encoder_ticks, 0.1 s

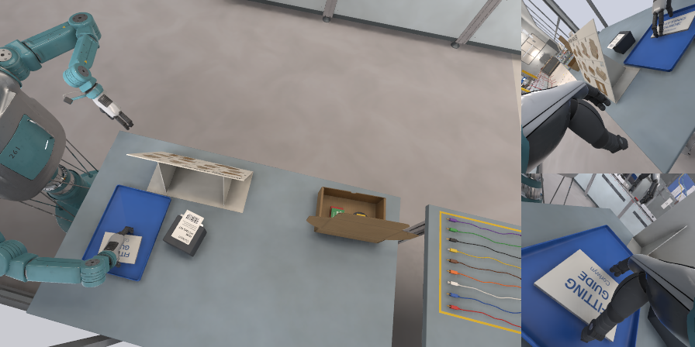R joints 69 34 -51 50 96 -88 -87, 563 -276 883, 0 0 -100, -6 100 0, 96, tips 15 -18 120, 21 112 121, 4 113 122. L joints 85 63 -74 138 59 -76 56, 421 190 1014, 0 0 -100, -94 34 0, 70, tips 15 -4 125, 21 -89 125, 4 -89 125. Torso joints 302. Base. Camera 1079 -369 2056, -4 39 -92, 98 18 3
2831,2439,1466,2618,3137,1048,1060,96,15,-18,120,21,112,121,4,113,122,3010,2766,1211,3620,2723,1184,2684,70,15,-4,125,21,-89,125,4,-89,125,302,0,0,2048

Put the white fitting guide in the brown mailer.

2824,2431,1465,2602,3132,1057,1046,96,15,-18,120,21,115,120,4,113,122,3010,2765,1211,3620,2723,1184,2684,70,15,-4,125,21,-89,125,4,-89,125,302,0,0,2048
